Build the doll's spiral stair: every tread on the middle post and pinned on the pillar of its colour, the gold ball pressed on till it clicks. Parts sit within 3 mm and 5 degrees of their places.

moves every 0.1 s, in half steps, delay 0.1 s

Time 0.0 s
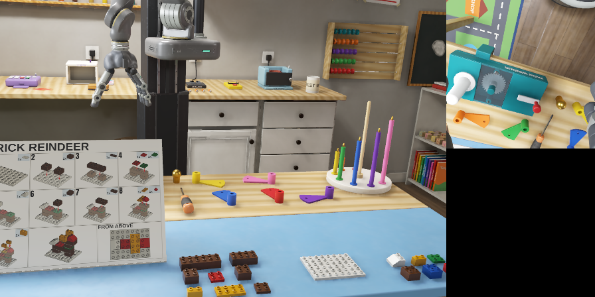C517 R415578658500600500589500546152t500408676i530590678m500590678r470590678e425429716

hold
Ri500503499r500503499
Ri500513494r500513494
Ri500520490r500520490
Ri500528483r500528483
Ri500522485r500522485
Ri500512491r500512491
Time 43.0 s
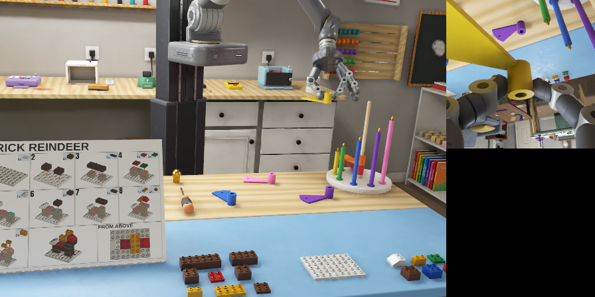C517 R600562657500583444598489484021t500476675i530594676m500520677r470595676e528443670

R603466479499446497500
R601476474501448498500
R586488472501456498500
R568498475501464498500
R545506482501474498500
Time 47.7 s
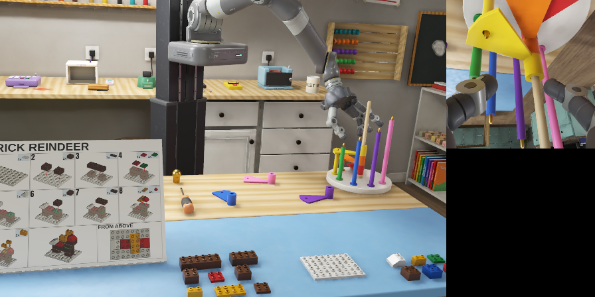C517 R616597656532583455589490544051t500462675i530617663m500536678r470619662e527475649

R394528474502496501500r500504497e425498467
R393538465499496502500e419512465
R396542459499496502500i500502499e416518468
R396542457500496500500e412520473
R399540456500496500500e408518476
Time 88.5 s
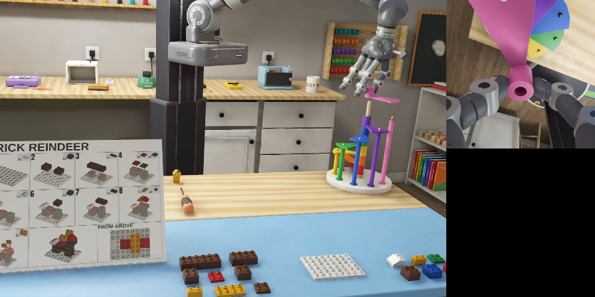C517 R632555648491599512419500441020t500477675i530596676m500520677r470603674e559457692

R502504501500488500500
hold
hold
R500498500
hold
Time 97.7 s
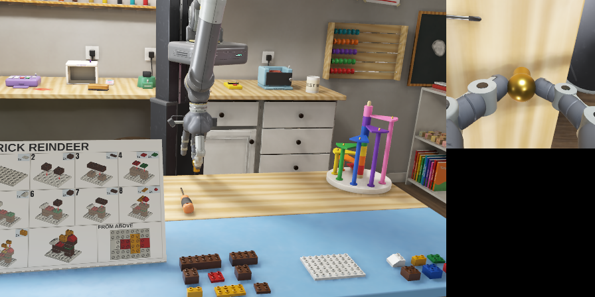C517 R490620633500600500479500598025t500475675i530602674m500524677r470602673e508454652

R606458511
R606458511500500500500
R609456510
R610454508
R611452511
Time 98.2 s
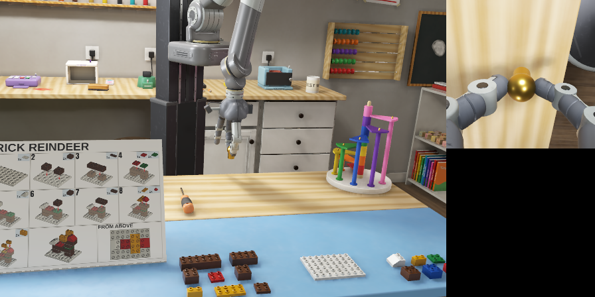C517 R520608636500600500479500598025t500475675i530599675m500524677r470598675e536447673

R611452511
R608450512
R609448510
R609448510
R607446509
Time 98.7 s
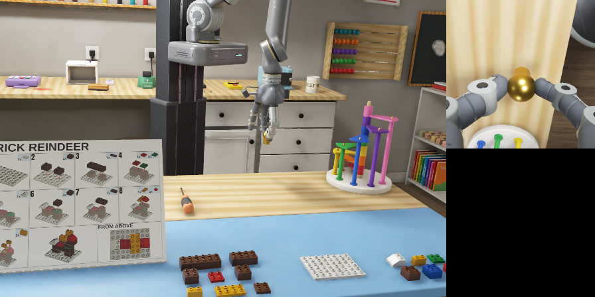C517 R550594639500600500478500598025t500475675i530599675m500524677r470598676e551443697

R606444511
R606444511
R606444511
R604442510
R604442512
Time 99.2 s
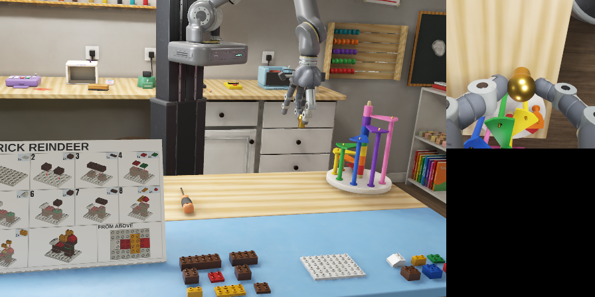C517 R579578642500600500479500598025t500475675i530599675m500524677r470598676e556442712

R604442512
R606444513
R606444511
R606446511
R606450511
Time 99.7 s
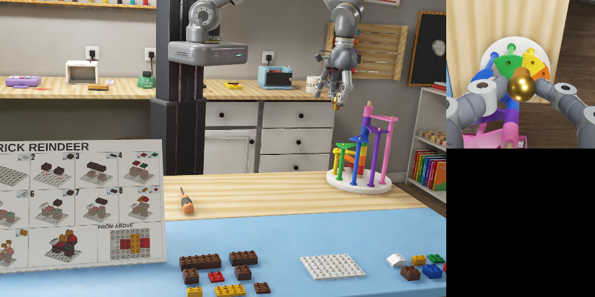C517 R608562646499600500479500598025t500475675i530599675m500524677r470598676e560445717

R597460512
R585472511
R560488507
R536500502
R515502500
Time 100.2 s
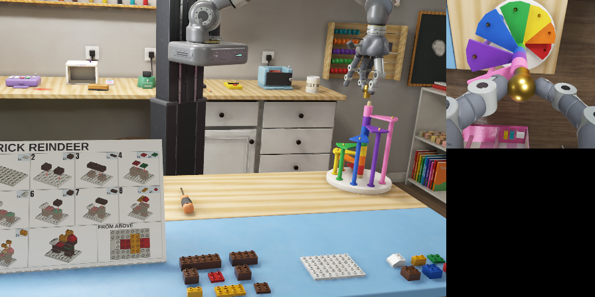C517 R630554648499600500479500598025t500475675i530599675m500524677r470598676e565452715

hold
hold
hold
hold
R500502500497500501500
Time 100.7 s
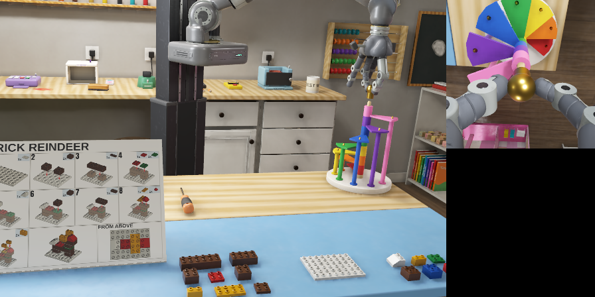C517 R632555648500600500479500598025t500475675i530599675m500524677r470598676e566453715

R501506503497500503500
R501508503497500503500
R500510500
R498512499
R498512499
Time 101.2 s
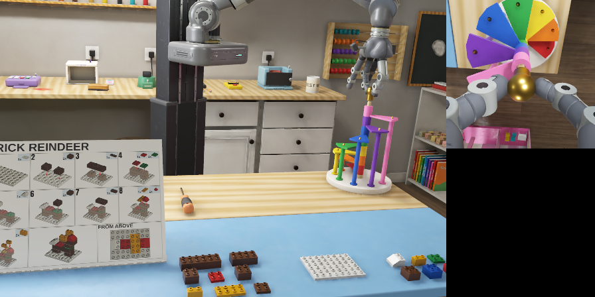C517 R632557649498600498479502598025t500475675i530599675m500524677r470598676e567455716

R500510500
R500510500
R500510500
R500512500
R500510500e499502493
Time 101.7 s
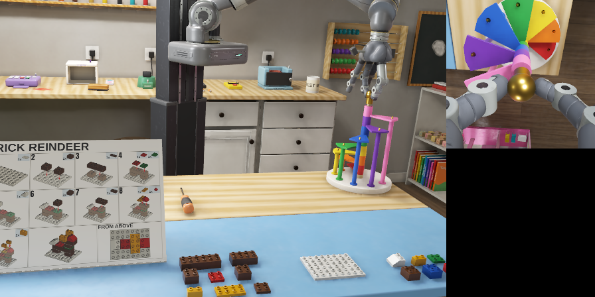C517 R632560649498600498479502598025t500475675i530599675m500524677r470598676e568456716

R500506500
hold
hold
R500500500t500510497m500486495
R500498500t500503499m500496499
R500496500t500499500m500501500
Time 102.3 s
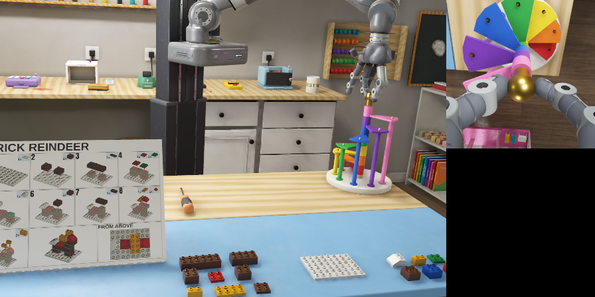C517 R632561649498600498479502598026t500475675i530599675m500524677r470598676e567456715

R500494500t500498500m500502500
R499486502502500501500t500497500m500502500
R499476502
R500472500502500501500t500498500
R500474500502500501500t500498500i500506497r500506497
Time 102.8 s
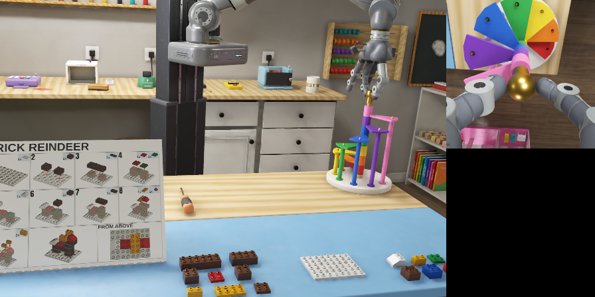C517 R632557649498600498478501598032t500472676i530599675m500527678r470598676e566455715

R500484500i500514491m500501500r500515491
Ri500518488r500519487
Rt500499500i500515489r500516488
Ri500511491m500501500r500512491
Rt500504500i500507493m500497500r500509493
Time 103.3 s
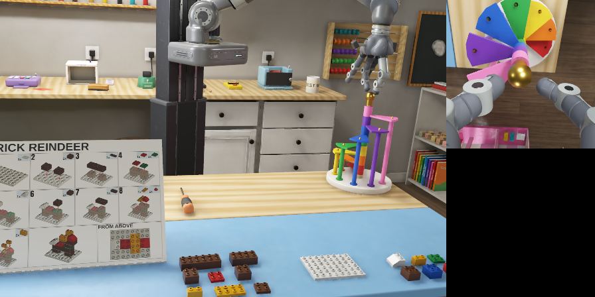C517 R632554649498600499479500598035t500470676i530618663m500528678r470617663e566454714

Rt500511500m500489500
R500502500t500508500m500492500r500502498
Rt500509498i500504496m500487496r500499501
R500502500t500502500i500506495m500498500r500500499
R498502499t500507498i500505496m500490497r500501499
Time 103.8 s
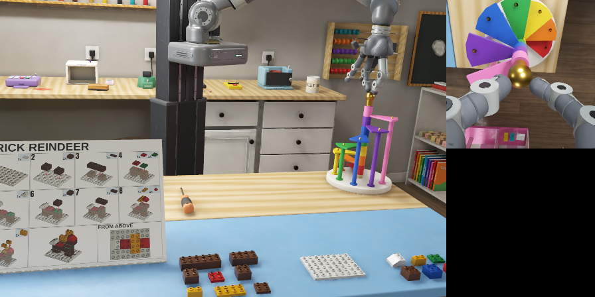C517 R632555649498600499479500598014t500479675i530618662m500516676r470623659e566454714

R497502501t500519492i500502498m500473487r500498501
R500502500t500502500i500503497m500497500r500503497
R500502500t500506498i500499500m500493497r500501499
R500506500t500494503i500503497m500511505r500508493
R500512500m500512506r500505496
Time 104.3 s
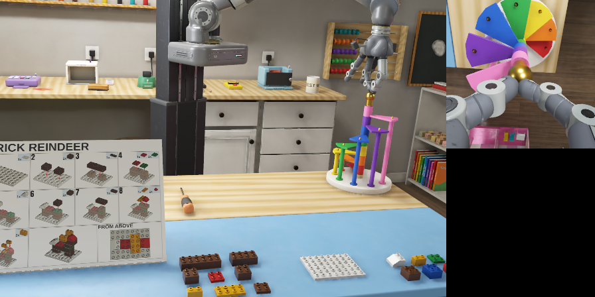C517 R632555649498600499479500598000t500486673i530622659m500506673r470619662e566454714

R498518499m500514507r500505496
R498526499t500498501m500515507r500502498
R500532500m500517508
R500540500m500519509r500502498
R498544499m500521510
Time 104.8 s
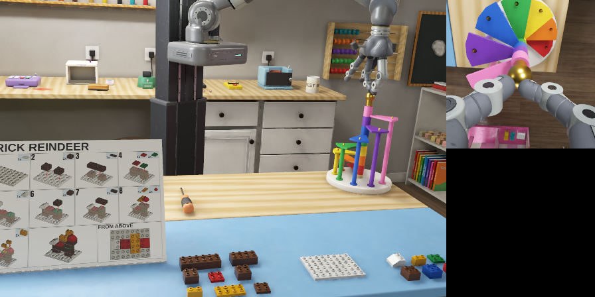C517 R632555649499600499478501598003t500482675i530624657m500507673r470623659e566455714

R498548499m500523511
Rt500503499i500499501m500510506r500501499
Rt500504499i500496504m500506505r500499501
Ri500494505m500505505r500498502
Ri500493506r500498502
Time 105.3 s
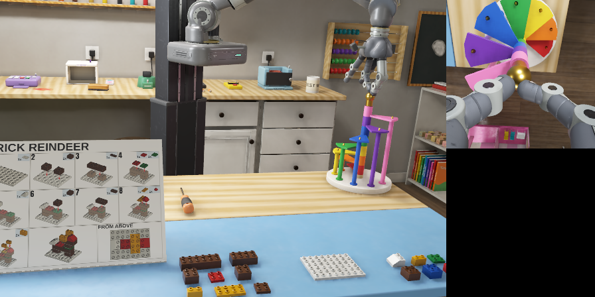C517 R632556649499600499478501598002t500482675i530623659m500507670r470621660e566455715

R501542498m500505506
R501532498t500495501i500499500m500514508r500500499
R499518497t500478502i500505496m500530509r500503497
R498490499t500468501i500508494m500541508r500505496
R497458503t500471500m500544507r500505496
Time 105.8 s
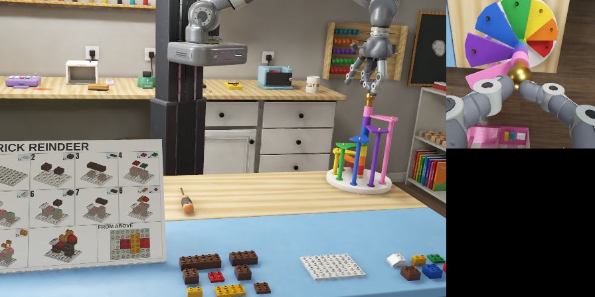C517 R632556649498600499479501598023t500472677i530620661m500518674r470618663e566455715

R491420507m500524501r500505496
R478408510i500501499m500508500r500505496
R463420519i500502498
R451438529m500499500
R442452534
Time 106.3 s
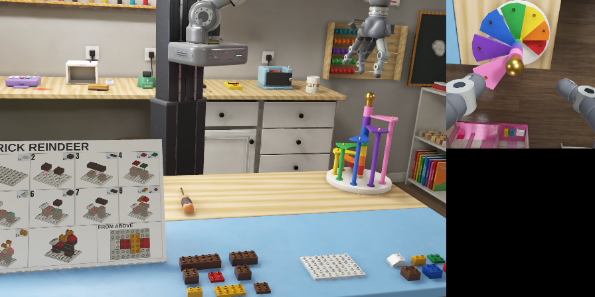C517 R626536652498600499479501598079t500449676i530623659m500551678r470624658e557441720

R442464534
R457478523i500503497
R475488513
R489496506
hold
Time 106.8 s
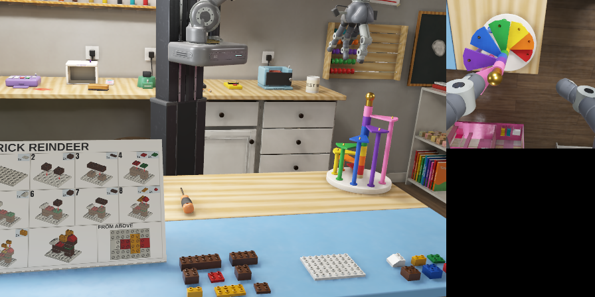C517 R615529659498600499478501598079t500448676i530623659m500550678r470625657e549432726

hold
hold
R500502500
hold
hold
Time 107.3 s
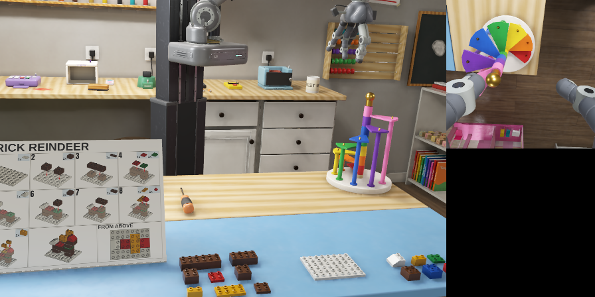C517 R614529659498600499479500598079t500448676i530622659m500550678r470625657e549432726

hold
hold
hold
hold
hold
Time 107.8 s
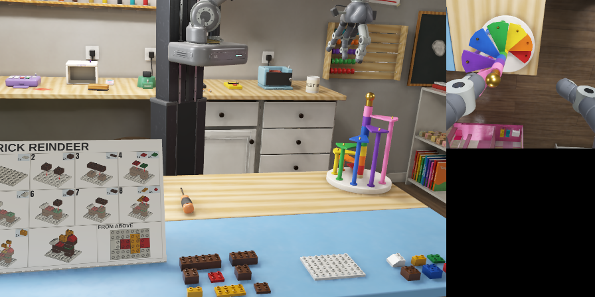C517 R614529659498600499479500598079t500448676i530622659m500550678r470625657e549432726

hold
hold
hold
hold
hold
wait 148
done
